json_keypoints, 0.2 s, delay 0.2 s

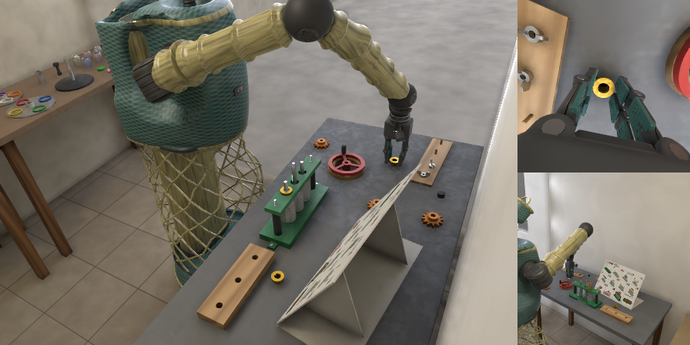R 705 162 34, 1 0 -100, -100 -4 -1, 31. Base. Camera 982 -1028 862, -47 65 -59, 85 52 -10
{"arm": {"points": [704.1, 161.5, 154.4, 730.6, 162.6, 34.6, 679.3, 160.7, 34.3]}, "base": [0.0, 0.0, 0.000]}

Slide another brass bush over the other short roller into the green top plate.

{"arm": {"points": [700.6, 156.4, 170.7, 711.7, 157.0, 50.8, 691.3, 156.2, 50.6]}}
